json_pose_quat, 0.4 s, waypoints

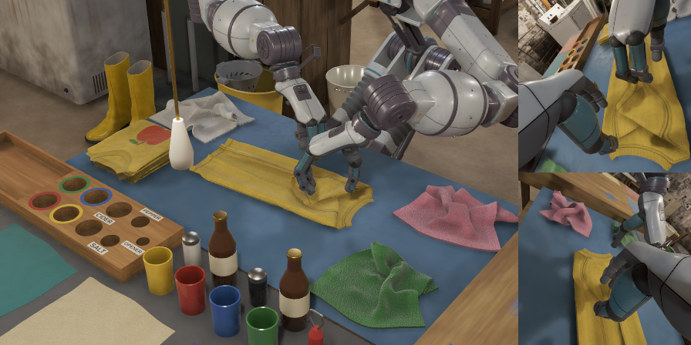R 677 405 885, 0 -1 -100, 24 97 0, 39, tips 22 28 153, 30 87 155, 6 88 155. L 738 544 882, 0 0 -100, -70 71 0, 63, tips 22 -14 153, 30 -98 154, 6 -98 154. Base. Camera 1669 1528 1805, -50 -67 -55, -79 62 -3
{"right": {"position": [0.677, 0.405, 0.885], "rotation": [0.003, 0.122, 0.993, -0.003], "gripper": 0.039, "thumb": [0.022, 0.028, 0.153], "index": [0.030, 0.087, 0.155], "middle": [0.006, 0.088, 0.155]}, "left": {"position": [0.738, 0.544, 0.882], "rotation": [0.002, -0.379, 0.925, 0.000], "gripper": 0.063, "thumb": [0.022, -0.014, 0.153], "index": [0.030, -0.098, 0.154], "middle": [0.006, -0.098, 0.154]}, "base": [0.000, 0.000, 0.000]}

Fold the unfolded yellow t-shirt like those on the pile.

{"right": {"position": [0.658, 0.459, 0.877], "rotation": [0.004, 0.003, 1.000, 0.001], "gripper": 0.037, "thumb": [0.022, 0.029, 0.153], "index": [0.030, 0.088, 0.155], "middle": [0.006, 0.088, 0.154]}, "left": {"position": [0.743, 0.555, 0.876], "rotation": [0.001, -0.274, 0.962, 0.002], "gripper": 0.051, "thumb": [0.022, -0.021, 0.153], "index": [0.030, -0.092, 0.154], "middle": [0.006, -0.091, 0.154]}}
